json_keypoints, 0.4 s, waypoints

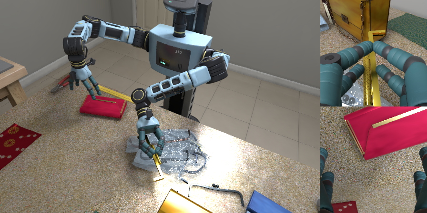R 529 -249 124, 0 0 -100, 0 100 0, 112, tips 19 -66 131, 19 66 131, -19 66 131, -19 -66 131. L 672 192 131, 70 65 -30, 68 -73 0, 0, tips 19 6 131, 19 -7 131, -19 -21 132, -19 11 132. Camera 1048 374 738, -67 -30 -68, -46 89 5
{"right": {"points": [528.7, -248.8, 243.6, 528.5, -314.5, 123.5, 528.6, -182.8, 123.7], "thumb": [18.6, -65.8, 131.2], "index": [18.6, 65.7, 131.2], "middle": [-18.6, 65.7, 131.2], "ring": [-18.6, -65.7, 131.2]}, "left": {"points": [588.7, 114.1, 167.4, 679.0, 184.9, 130.9, 665.3, 199.5, 131.0], "thumb": [18.6, 5.6, 130.8], "index": [18.6, -7.3, 130.8], "middle": [-18.6, -20.6, 131.8], "ring": [-18.6, 10.8, 131.6]}}

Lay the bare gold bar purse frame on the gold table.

{"right": {"points": [528.6, -248.7, 243.6, 528.4, -314.5, 123.5, 528.5, -182.8, 123.6]}, "left": {"points": [642.0, 86.1, 143.7, 749.2, 126.4, 106.6, 740.6, 144.5, 106.6], "thumb": [18.6, 4.6, 128.8], "index": [18.6, -4.3, 128.8], "middle": [-18.6, -12.3, 129.9], "ring": [-18.6, 3.0, 128.9]}}
